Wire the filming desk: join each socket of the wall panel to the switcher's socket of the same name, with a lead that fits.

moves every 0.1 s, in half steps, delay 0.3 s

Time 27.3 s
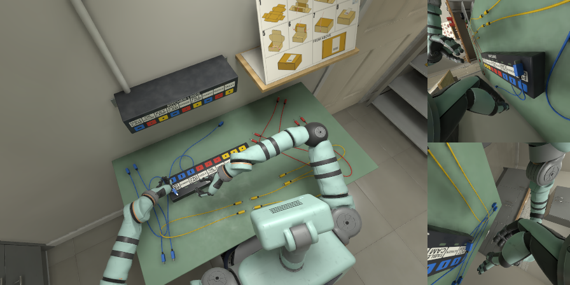C563 R480708311424558529473513405023t513521604i518557605m504557605e586672345 L439718320470559575405486474000t515465605i513453605m503458606e424683210

L502488504479492482500i500488500m500488500
L502486507469488474500t499507500i500492500
L499482510462486468500t499503500
L498480512456486466500
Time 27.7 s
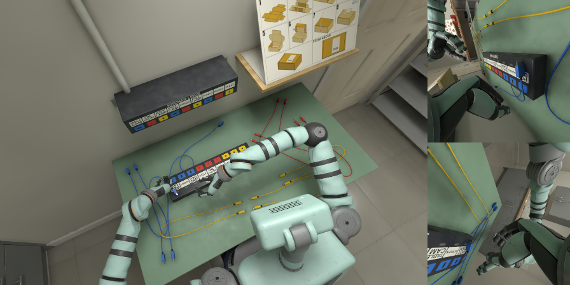C563 R480708311424558529473513405023t513521604i518557605m504557605e586672345 L439718320473568568405491472019t514476605i513443605m503447605e424684212

L500480513451484464500
L500478513449484465500
L500478513447484466500
L500480513445486467500
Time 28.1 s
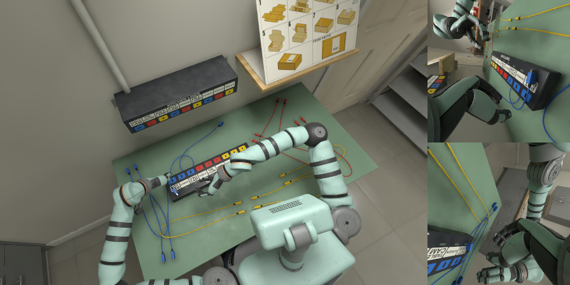C563 R480708311424558529473513405023t513521604i518557605m504557605e586672345 L438715322489591539408505462025t513479605i513439605m503442605e422688226

L500484513445486467500
L500486513445486469500
L499490510447486473500
L501494508448488478500
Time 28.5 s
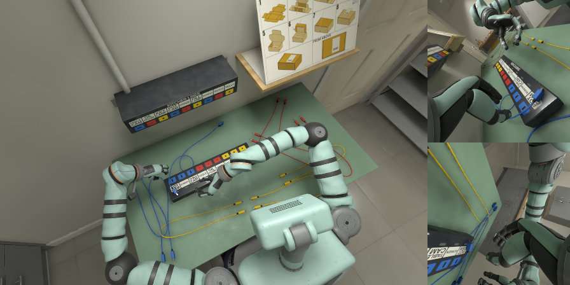C563 R480708311424558529473513405023t513521604i518557605m504557605e586672345 L438712324513599499415511448025t513479605i513439605m503442605e424688245

L503506505456490481500
L506518500465492486500
L508530494476494491500
L511538491487498494500
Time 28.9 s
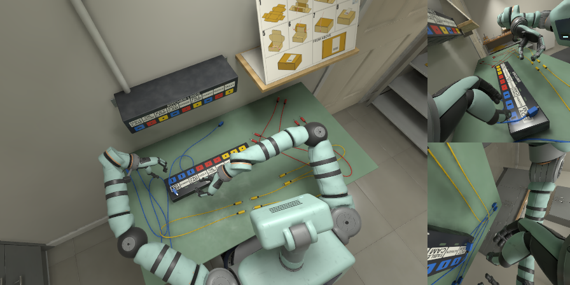C563 R480708311424558529473513405023t513521604i518557605m504557605e586672345 L438711325533587464422504438025t513479605i513439605m503442605e431686261

L509534489
L506522492
L507508495
hold
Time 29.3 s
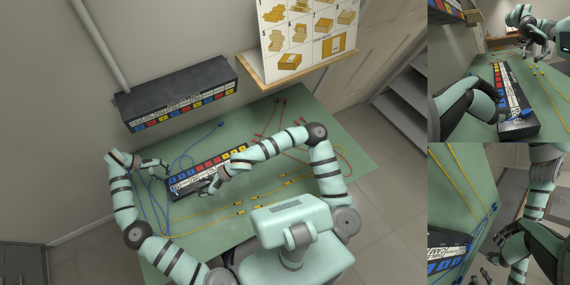C563 R480708311424558529473513405023t513521604i518557605m504557605e586672345 L439719324539580454424500436025t513479605i513439605m503442605e431691263

L505498497
hold
hold
hold
L507496498
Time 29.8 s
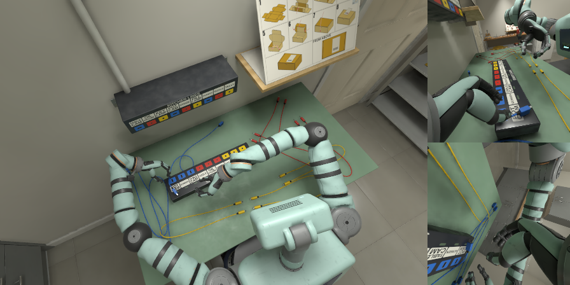C563 R480708311424558529473513405023t513521604i518557605m504557605e586672345 L440720323539580455424500436025t513479605i513439605m503442605e431692262

hold
L507498498
L505498497
hold
hold
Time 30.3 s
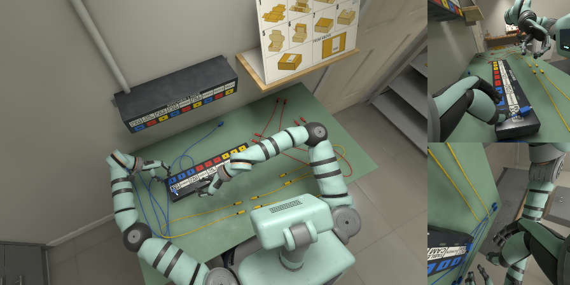C563 R480708311424558529473513405023t513521604i518557605m504557605e586672345 L440720323539580454423500436025t513479605i513439605m503442605e431692262

L509502492
L516510484
L522520474
L528530466
L531534466
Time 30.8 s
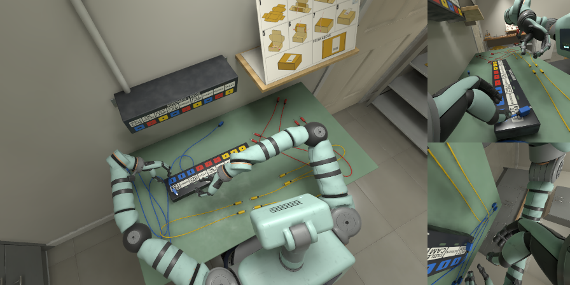C563 R480708311424558529473513405023t513521604i518557605m504557605e586672345 L441721323539580455423500436025t513479605i513439605m503442605e429693260

L529534469500500500500
L520528480
L510524488
L508516494
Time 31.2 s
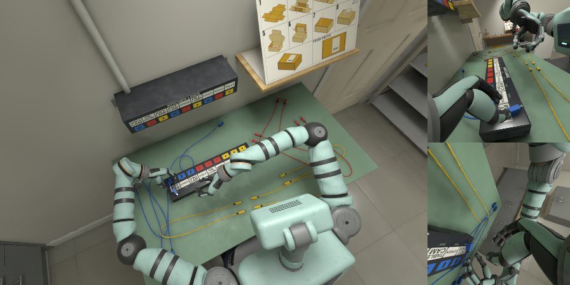C563 R480708311424558529473513405023t513521604i518557605m504557605e586672345 L446729316538580455423500436025t513479605i513439605m503442605e425697250

L505508497
hold
hold
Lm501501500
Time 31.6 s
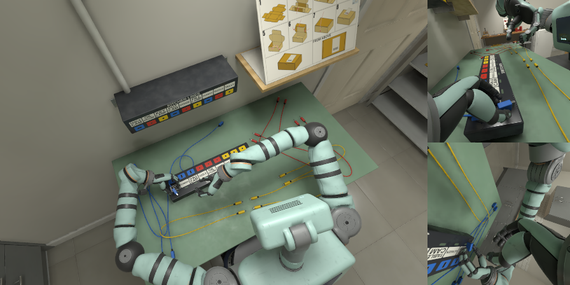C563 R480708311424558529473513405023t513521604i518557605m504557605e586672345 L448734314538580454423500436025t513479605i513439605m503442605e424699248

hold
L501498498
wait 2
Lt500497500i500499500m500504500
Lt500495500i500501500m500505500
Lm500506500
Lt500496500m500506499
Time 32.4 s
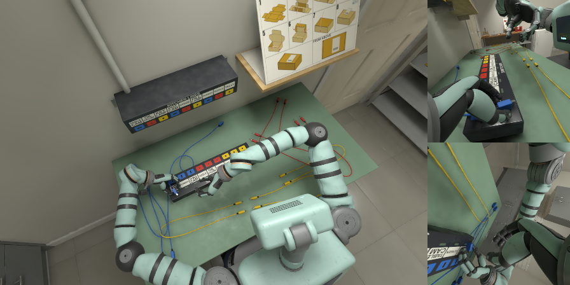C563 R480708311424558529473513405023t513521604i518557605m504557605e586672345 L448734314538580455423500436025t513479605i513439605m504442606e424699248

L501498498499500502500t500496500i499501500m500507499
Lt500496500m500507499
Lt500496500
Lt500496500i500501500m500507499
